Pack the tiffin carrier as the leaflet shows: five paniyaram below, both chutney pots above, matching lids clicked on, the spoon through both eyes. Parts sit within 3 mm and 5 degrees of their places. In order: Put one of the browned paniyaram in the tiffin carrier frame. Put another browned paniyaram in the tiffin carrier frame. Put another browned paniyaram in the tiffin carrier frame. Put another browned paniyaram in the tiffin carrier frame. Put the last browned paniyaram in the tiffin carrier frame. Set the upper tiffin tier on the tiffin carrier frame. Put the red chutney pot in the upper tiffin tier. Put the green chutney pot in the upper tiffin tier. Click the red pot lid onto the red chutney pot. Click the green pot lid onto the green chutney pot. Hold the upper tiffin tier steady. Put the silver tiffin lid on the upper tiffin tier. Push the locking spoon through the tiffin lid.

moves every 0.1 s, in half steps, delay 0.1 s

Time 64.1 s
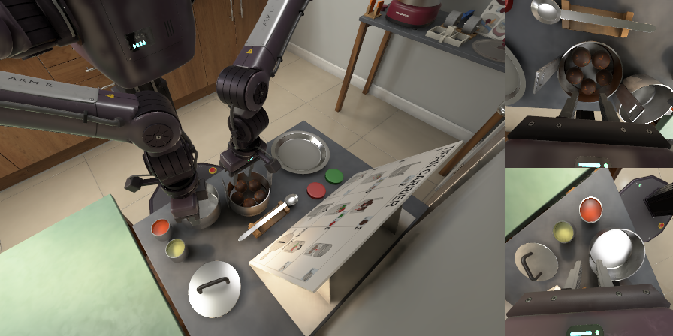C552 R466638317500600500478500598026e405529299 L492636349487599506425494434039e526536408

L550418511494502492500
L567436514495502494500
L583456516494504492500
L593474516494504492500e515474541
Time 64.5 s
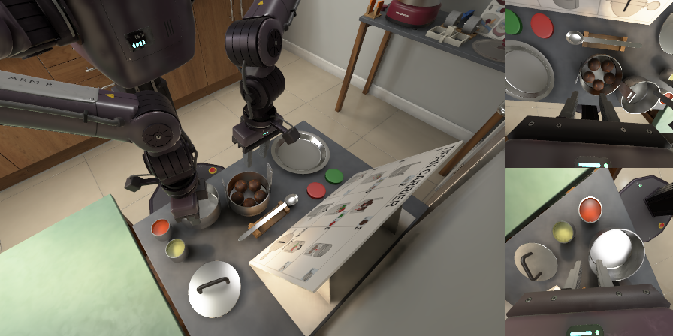C552 R466637317500600500478500598026e405529299 L507622351494600501424496435039e530527418

L597488518494502492500
L597496518494502492500
L597500518494502492500
L599498517493502490500
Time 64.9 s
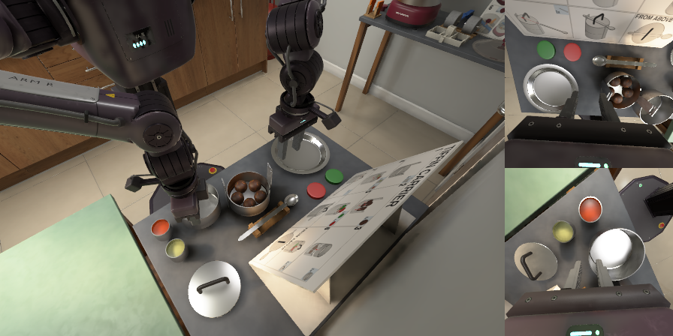C552 R466637317500600500478500598026e405529299 L529621355499600497422498437039e534524427

L599498517493502490500
L595498518494504492500
L592498518494504492500
L577498514494502492500
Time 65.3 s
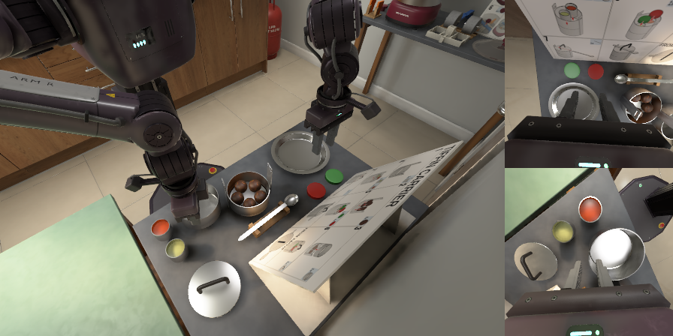C552 R466637317500600500478500598026e405529299 L553621359506599492421500439039e536525434

L547498510
L519500506
L504500502499500498500
L498498501
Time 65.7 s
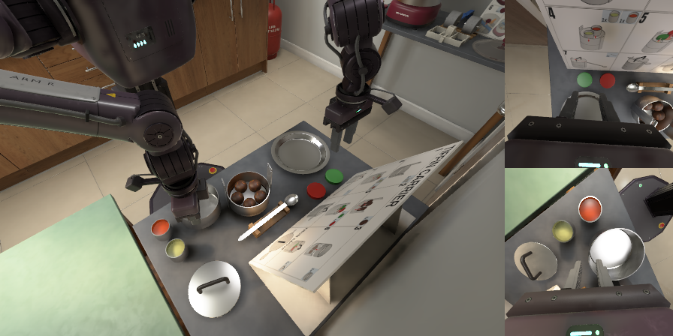C552 R466637317500600500478500598026e405529299 L557621360507599491420500439039e537525435

Le497496492
hold
hold
hold
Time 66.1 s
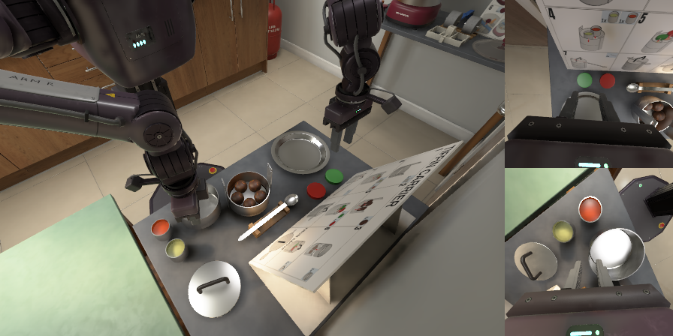C552 R466637317500600500478500598026e405529299 L557621360508599490420500439039e537524435

hold
hold
L497498500
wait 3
R498510501
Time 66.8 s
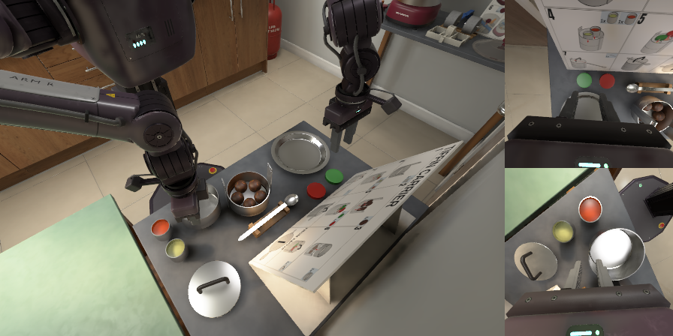C552 R466637317500600500478500598026e405529299 L557621359508599490420500439039e537524435

R498522501e506526495
R498536501e507540493
R498542501e511538495
R498534501
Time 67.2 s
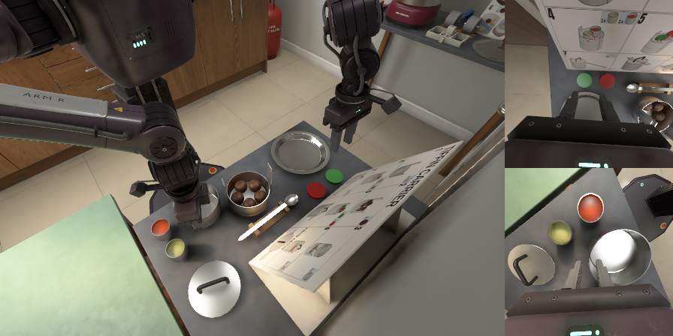C552 R466645317500600500478500598026e407536298 L557621359508599490420500439039e537524435

R498522501
L498498504
R498502504
hold
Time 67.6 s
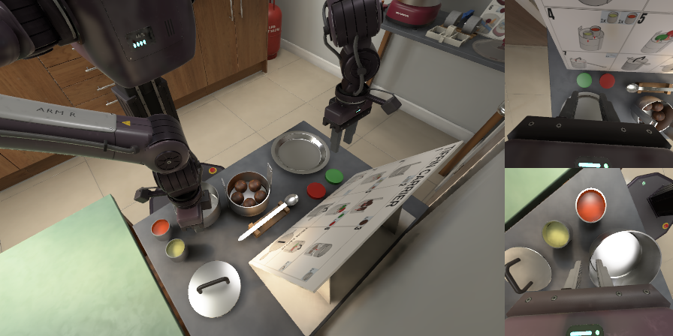C552 R466648318500600500478500598026e407538298 L557621360508599490420500439039e537524435

hold
R498498501500500500474
hold
hold
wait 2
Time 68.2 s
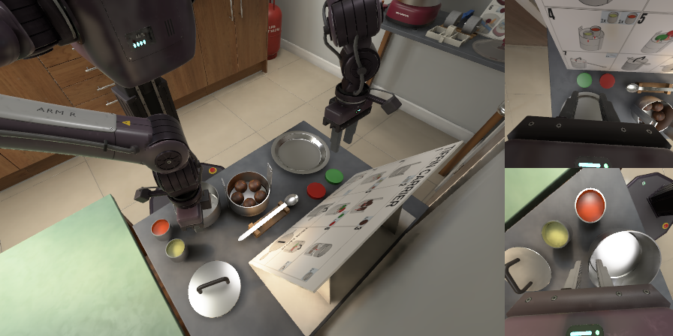C552 R466648318500600500478500598016e407538298 L557620359508599490420500439039e537524435

hold
hold
hold
R498498501
R498488501
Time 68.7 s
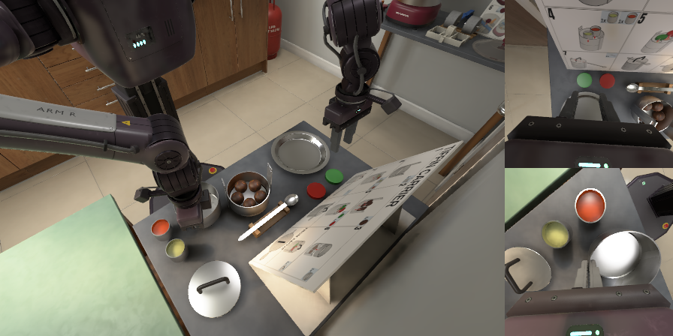C552 R466648318500600500478500598003e407537298 L557621359508599490420500439039e537524435

R498474501
R498444501
R498416501
R500404503e480452507
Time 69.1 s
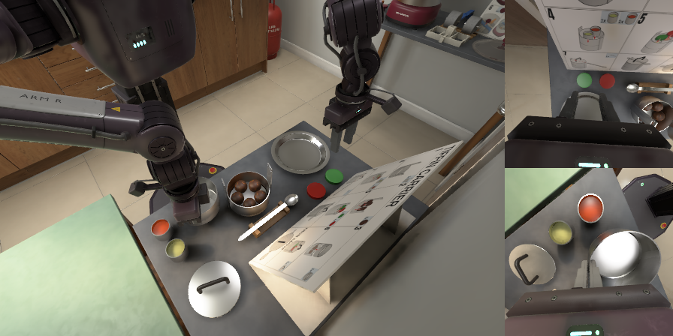C552 R466637317500600500478500598003e403532298 L557621359508599491420500439039e537524435

R500404503e485452511
R511406505e494458512
R527412510e513462515
R552434517e546468519
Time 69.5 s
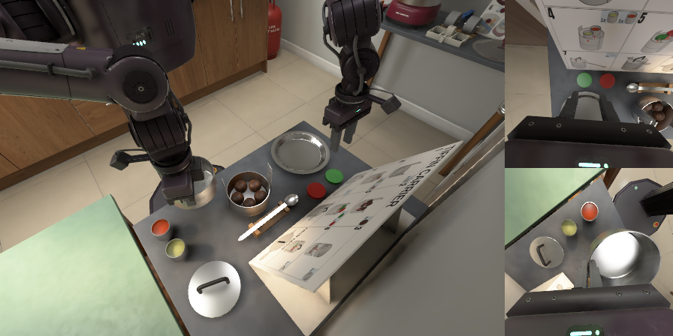C552 R469616318500600500478500598003e401522301 L557620359508599491420500439039e537525435

R574460523e572480522
R587486528e588494526
R588506530e590506529
R586516529e588512533
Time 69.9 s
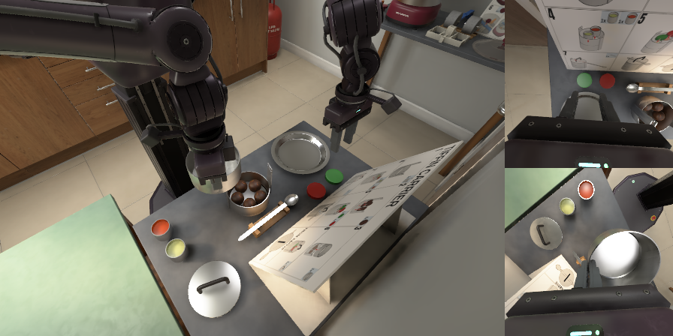C552 R487612324499600500478500598003e419520306 L557621360508599491420500439039e537524435

R578516525e579514534
R553510519
R525504511
R507500503
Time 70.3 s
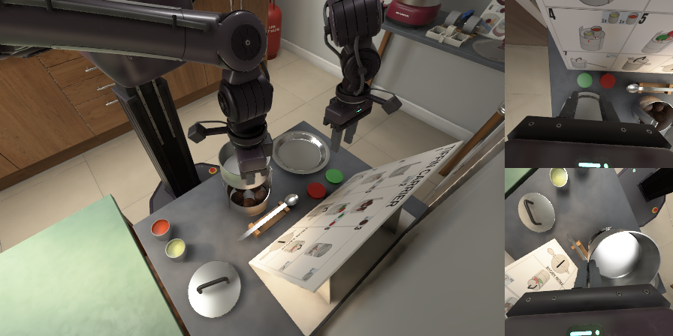C552 R500615328499600500478500598003e431522312 L558621360508599490420500439039e537524435

hold
hold
hold
hold
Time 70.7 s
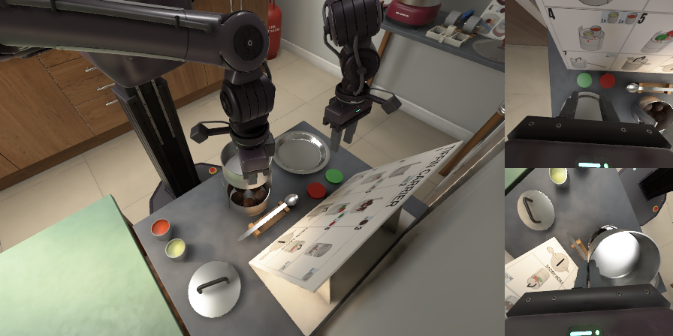C552 R500615328500600500478500598003e431522312 L557621360508599490420500439039e537524435

hold
R496498501
R494498499
hold
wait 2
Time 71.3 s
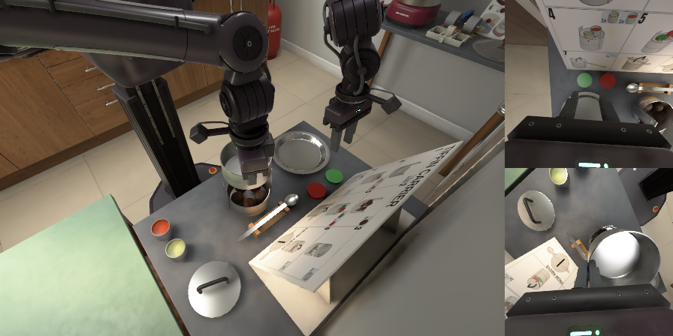C552 R500615328500600500478500598003e431522312 L557621360508599490420500439039e537524435

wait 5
R497504502
R495514504
R497534502
R498554501
R498568501
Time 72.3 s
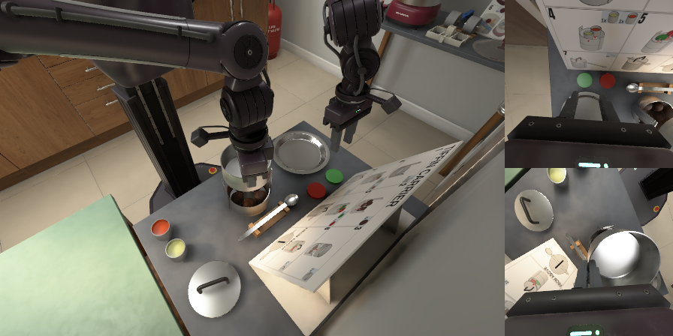C552 R500621328500600500478500598003e433526311 L557620360508599490420500439039e537524435

R497570500e517540500
R496552501e514528502
R497530502e508518501
R497516502e506512501
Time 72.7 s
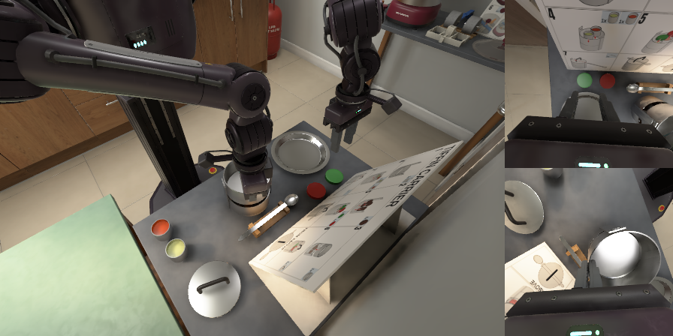C552 R500634328500600500478500598003e435533311 L557621359508599490420500439039e537524435

R498510501e507510503
Re504504502
R497500500
hold
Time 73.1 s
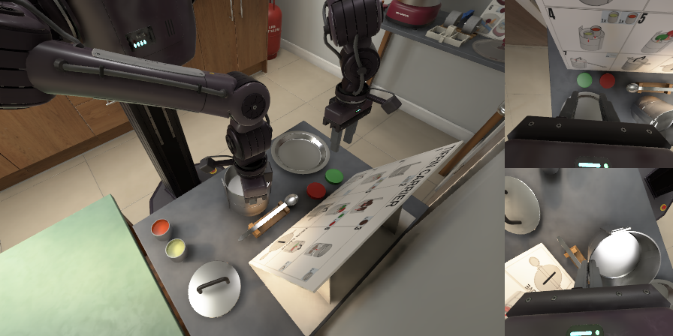C552 R500637328500600500478500598003e435533311 L557621360508599490420500439039e537524435

hold
R497498502500500500540
R497498502500500500540
R498498501502500499540
R498498501502500499540
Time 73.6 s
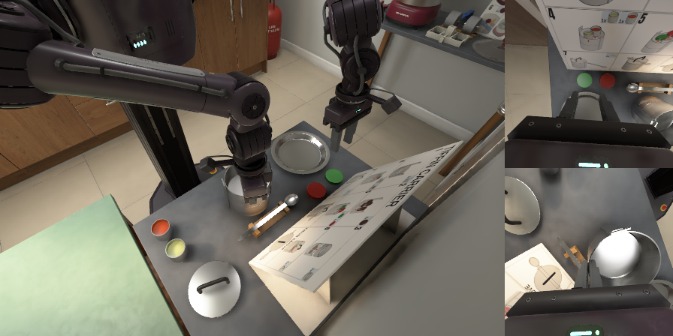C552 R500637328500600500478500598003e435534311 L557621360508599490420500439039e537524435

R497498500500500500540
R496498501500500500540
R498498501500500500532
R498498501
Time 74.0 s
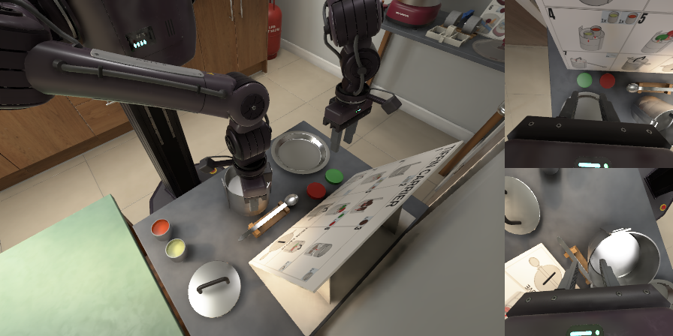C552 R500637328500600500478500598043e435534311 L557621360508599490420500439039e537524435

hold
hold
hold
R497488500
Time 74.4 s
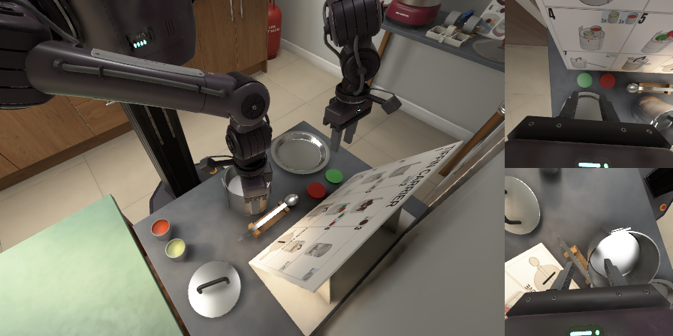C552 R500637328500600500478500598057e435534311 L557621360508599490420500439039e537524435

R496472501
R493446500500490500500
R486428498500480500500
R460432492500472500500
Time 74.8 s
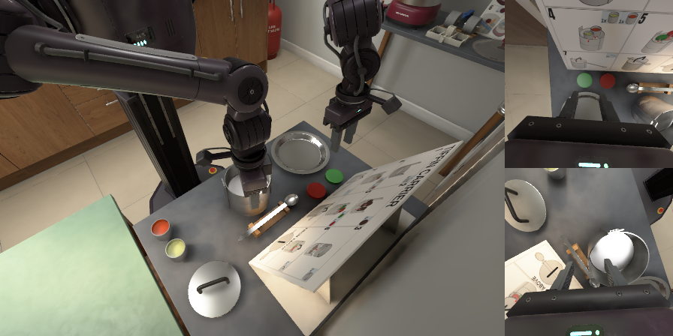C552 R499626328500600500471500596057e432527311 L557621360508599490420500439039e537524435

R432450488500466500500e442458481
R413484482500464500500e430474474
R406514479500464500500e427494471
R404528480500464500500
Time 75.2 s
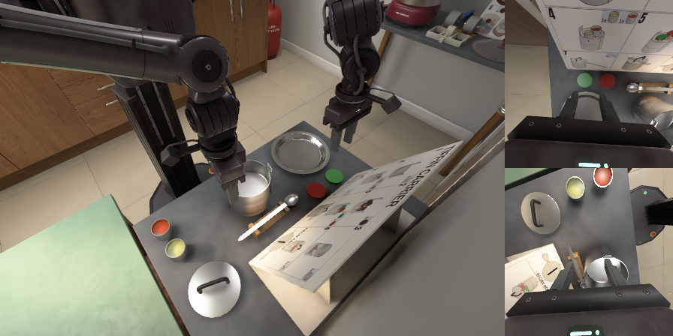C552 R481622324500600500446500584057e416522305 L557621360508599490420500439039e537525435

R404528480500464500500
R405530482501464502500
R407530481500466500500e422528480
R405530482498466501500e418538483
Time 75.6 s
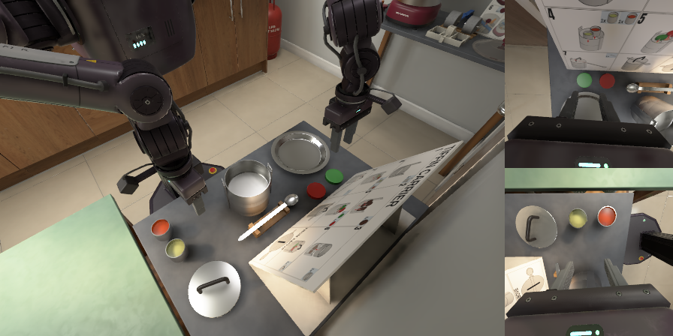C552 R461628319501600500425500566057e397525299 L557620360508599490420500439039e537524435

R405532482498464501500e412548487
R418544483500464500500e421554493
R435554488500468500500e439562497
R461544494498476501500e469548498
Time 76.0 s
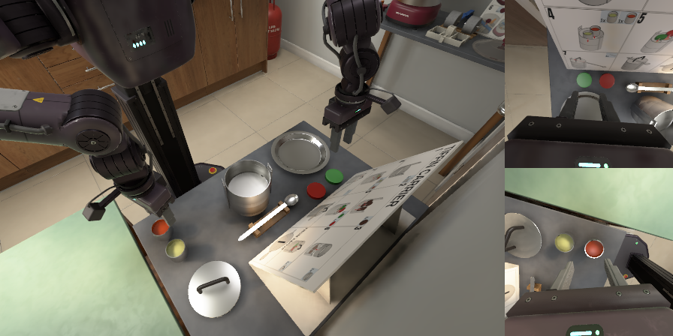C552 R443638315501600500410500544057e378537297 L557620359508599491420500439039e536525435

R486528498498486501500e498524497
R498514501e510512497
hold
hold
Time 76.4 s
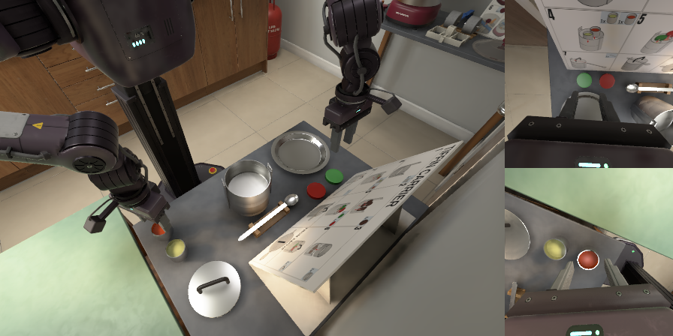C552 R441643315500600500408500538057e377541297 L557621359508599491420500439039e537524435

hold
hold
hold
R501498502
R502498503
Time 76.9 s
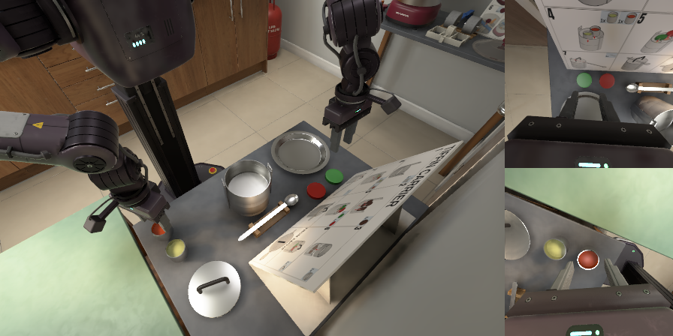C552 R441642315500600500408500539057e377541297 L557620359508599491420500439039e537524435

R502498503
hold
hold
R498508501500500500505
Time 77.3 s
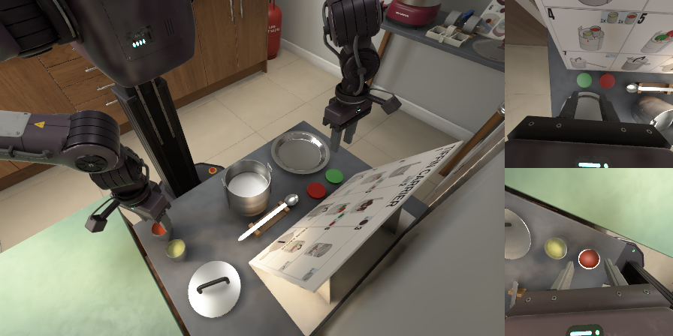C552 R442642315500600500408500539057e378541297 L557620359508599491420500439039e537524435

R498516501
R498526501e510520497
R500534503e508530497
R498530501
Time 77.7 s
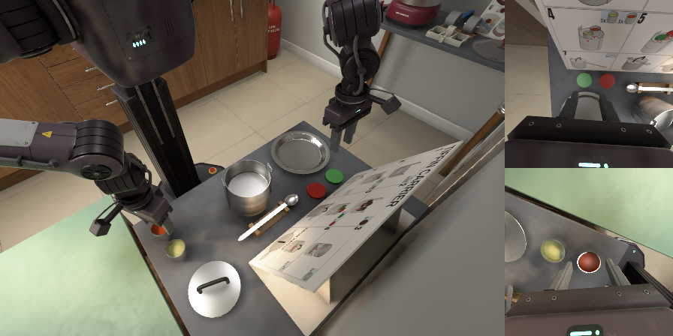C552 R441648315500600500408500539062e379545297 L557621359508599491420500439039e536525435

R498516501
R500506503
hold
hold
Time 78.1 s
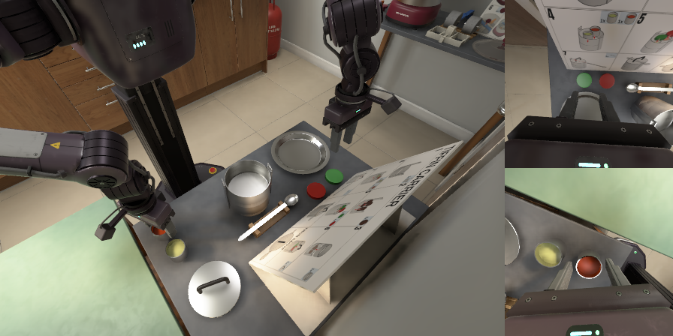C552 R441651315500600500408500539062e379546296 L557620359508599491420500439039e536525435

hold
R498498501500500500478
hold
hold
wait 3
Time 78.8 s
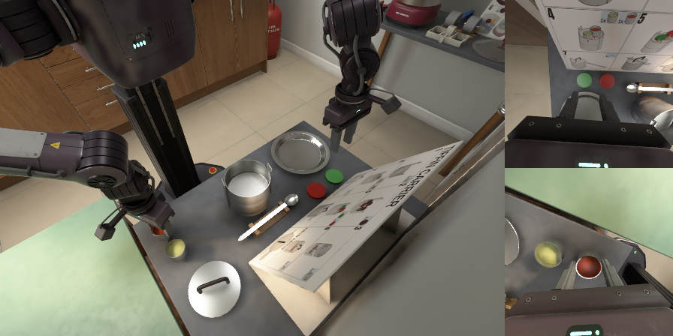C552 R441651315500600500408500539047e379546296 L557620359508599491420500439039e536525435

R500492503
R500480503500500500493
R501454502500494500504
R502422503500486500500
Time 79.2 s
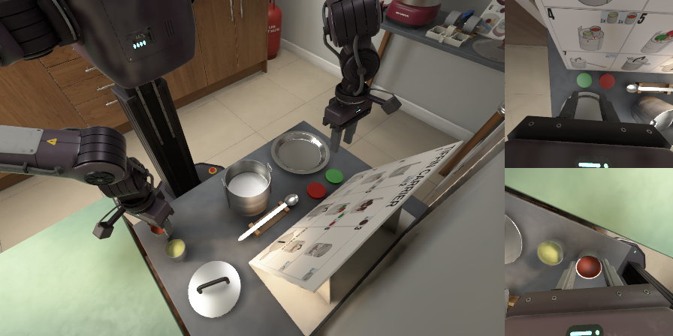C552 R442646315500600500407500537047e378544297 L557621359508599491420500439039e536525435

R510404507500478500500
R521402512500472500500e511456502
R542410517500470500500e543440501
R562426524500470503500e573430502
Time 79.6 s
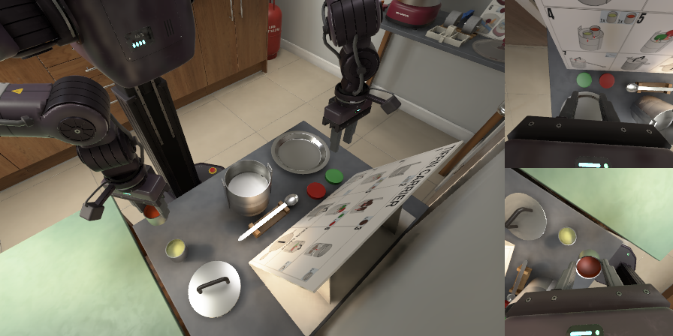C552 R447625317501600500402501518047e379534298 L557620359508599491420500439039e537524435

R578446530500470503500e591434506
R591466533500470500500e603452512
R593484536500472500500e604474514
R593494536499472498500e605488518
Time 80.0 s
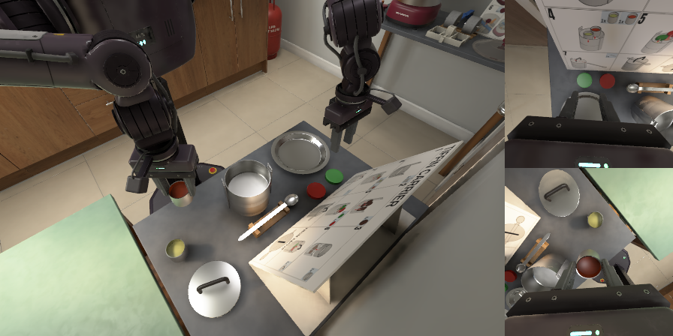C552 R466617324499600500400499495047e401523300 L557621359508599491420500439039e537525435

R595500535500470497500e602494525
R597502536502470499500e599496532
R595502535500470500500
R592502535499472498500
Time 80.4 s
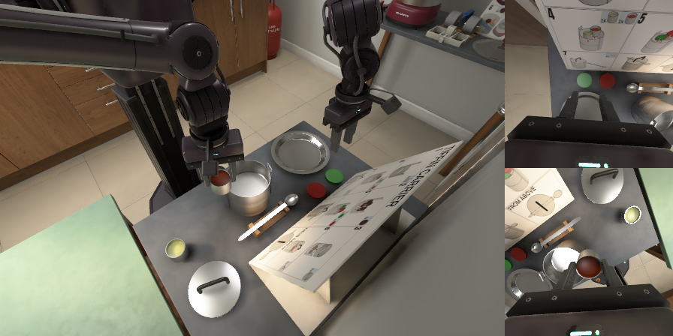C552 R488618331499600500404499472047e423522307 L557621359508599491420500439039e537524435

R574502528500478497500
R546498519500486497500
R519498509499492498500
hold
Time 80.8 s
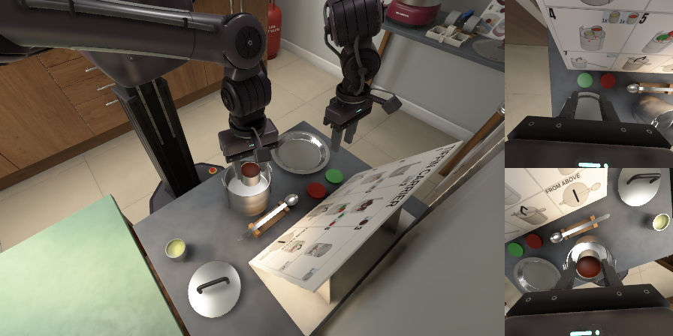C552 R500618336500600500408500460047e433523313 L557621360508599490420500439039e537524435

R497498500
R497498500
hold
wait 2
R494498499
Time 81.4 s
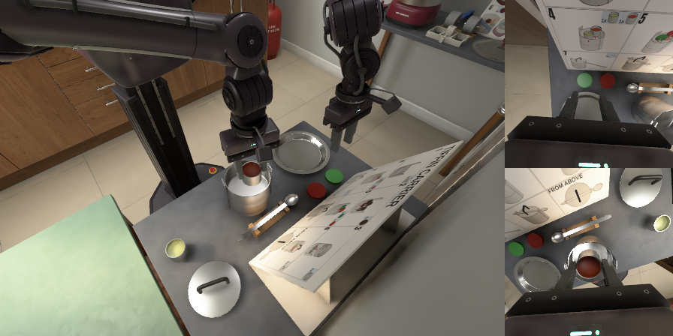C552 R500618336500600500408500460047e434523314 L557621360508599490420500439039e537524435

hold
hold
hold
R497510500
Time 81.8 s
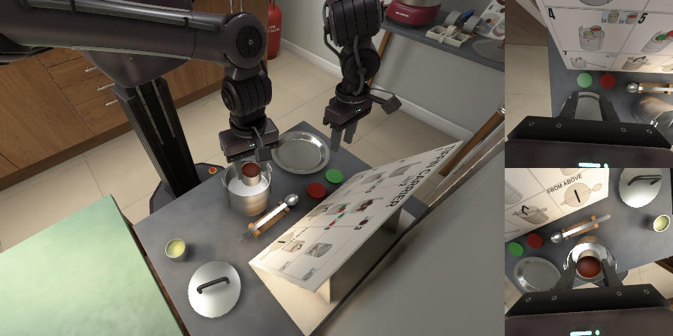C552 R500618336500600500408500460047e433523313 L557621360508599490420500439039e537524435

R497526500
R499554498
R499574498
R497570500e520538503
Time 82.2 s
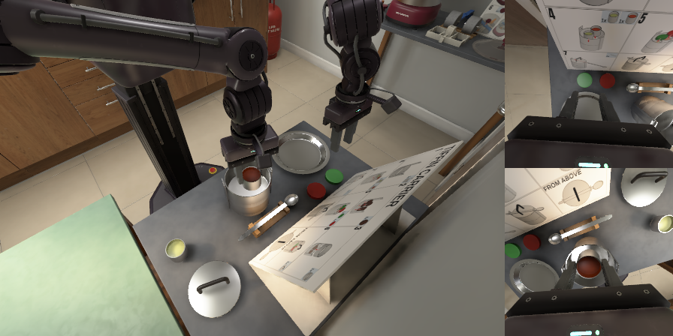C552 R500627335499600500408499460047e436529313 L557620360508599490420500439039e537524435

R497552500e515528504
R498530501e508518501
R496516501
hold
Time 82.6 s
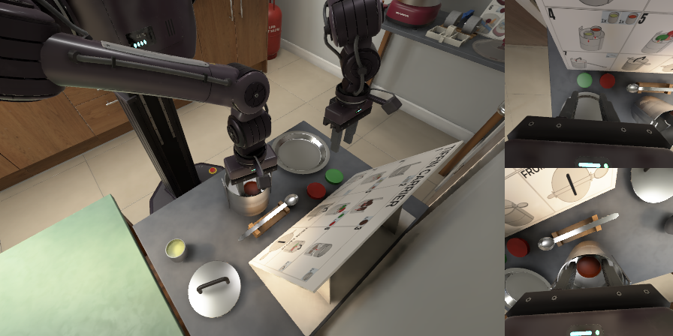C552 R500638335500600500408500460047e438533313 L557620360508599490420500439039e537524435

hold
R498498501
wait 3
R497498500500500500510
R497498500500500500507
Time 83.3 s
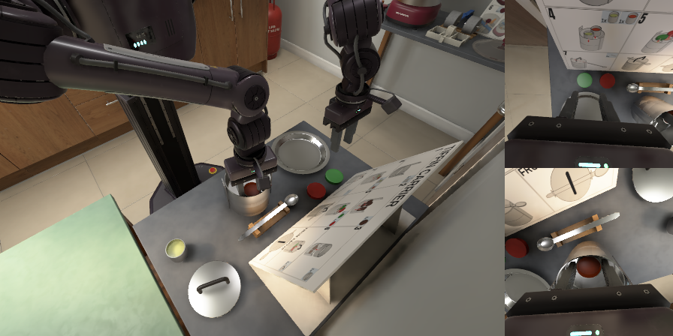C552 R500638335500600500408500460047e438533313 L557621360508599490420500439039e537524435

hold
hold
R497492502
R497482502
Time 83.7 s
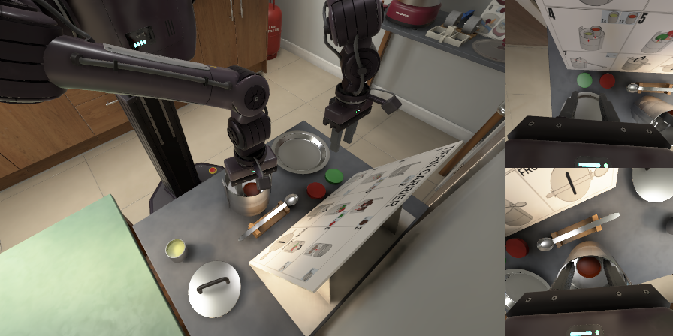C552 R500637335500600500408500460054e438533313 L557621360508599490420500439039e537524435

R493460497
R487434492
R466438477
R437468457
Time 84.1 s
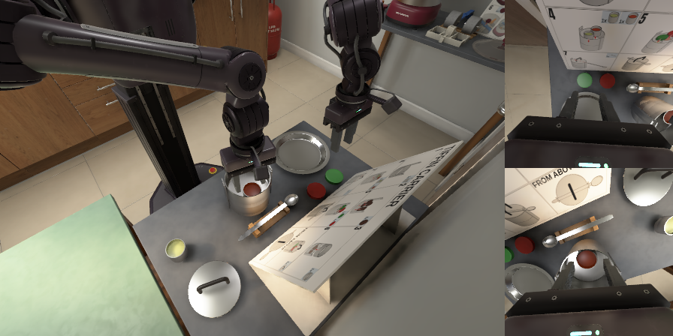C552 R497626333500600500408500460054e432527311 L557621360508599490420500439039e537524435

R419498443e426490462
R414514439e421498463
R414520439e422504467
R415522441
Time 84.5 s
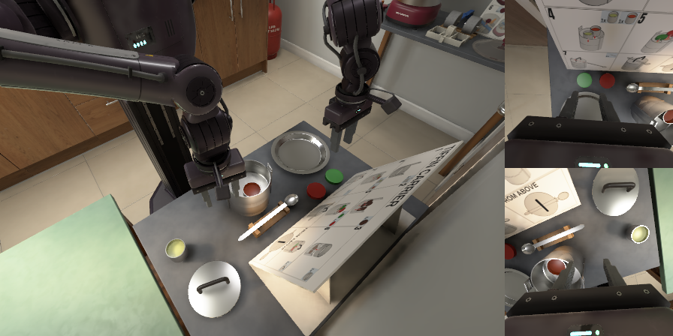C552 R478628319500600500408500460054e413526302 L557620359508599490420500439039e537524435

R416522442
R416522442500500500500e419522480
R420530444e421534483
R429544450e433546486
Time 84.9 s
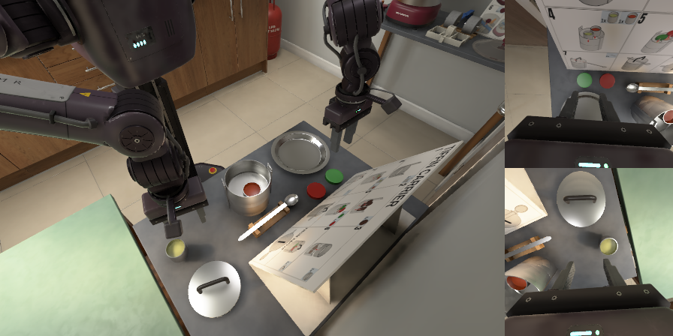C552 R460634306500600500408500460054e394531298 L557621360508599490420500439039e537525435

R450546465e459548490
R477536485
R494522499
hold
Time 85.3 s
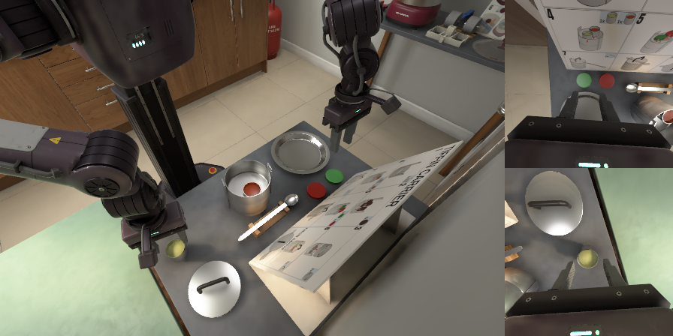C552 R454642301500600500408500460054e388538296 L557620359508599491420500439039e537524435

hold
hold
R498498501
hold
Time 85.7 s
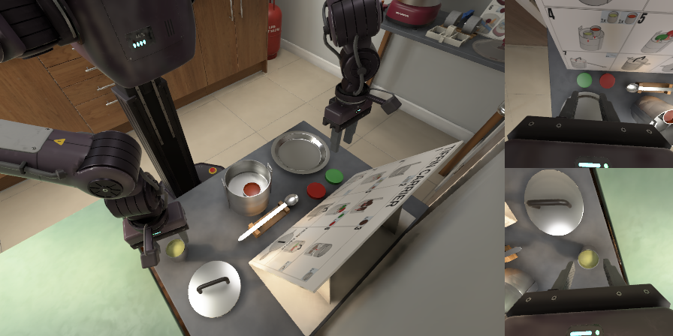C552 R454642301500600500408500460054e388538296 L557620359508599491420500439039e537524435

hold
R502498503
hold
hold
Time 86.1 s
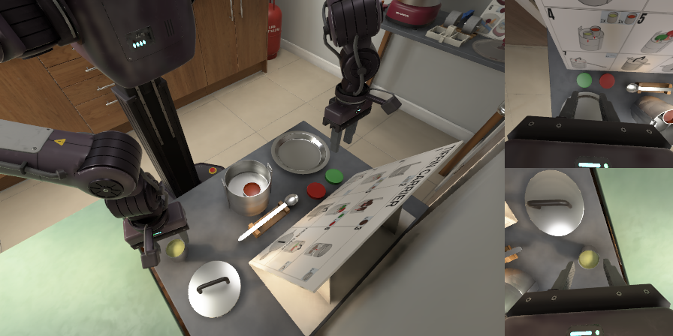C552 R454642302500600500408500460054e389538296 L557620359508599491420500439039e537524435

hold
R500508503500500500508
R500518503
R498528501
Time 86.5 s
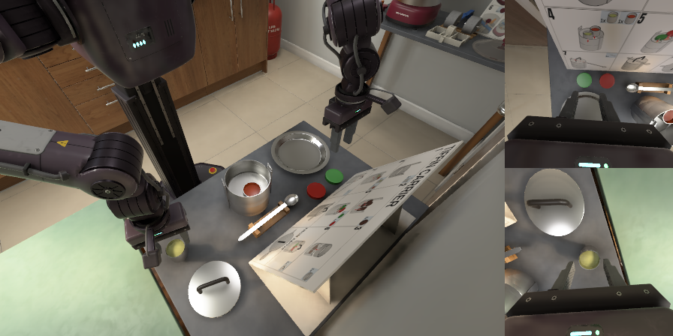C552 R454644302500600500408500460054e390538296 L557620359508599491420500439039e537524435

R498534501
R498528501e508526497
R498516501e500524497
R498506501
